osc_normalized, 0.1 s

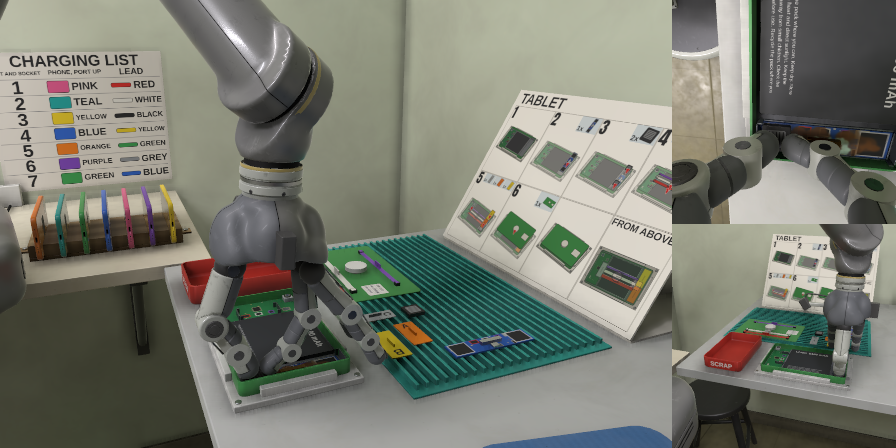R 357 -351 839, -9 1 -100, 98 -18 -9, 1, tips 0 -16 176, 30 116 164, 0 8 177, -30 116 164. Camera 146 -830 1152, 51 81 -31, 85 -53 0

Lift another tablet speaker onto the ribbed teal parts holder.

[0.002, 0.001, 0.005, 0.000, 0.000, 0.000, 1.00, 0.000, 0.000, 0.000, 0.000, -0.013, 0.007, 0.000, 0.000, 0.000, 0.000, -0.016, 0.009]
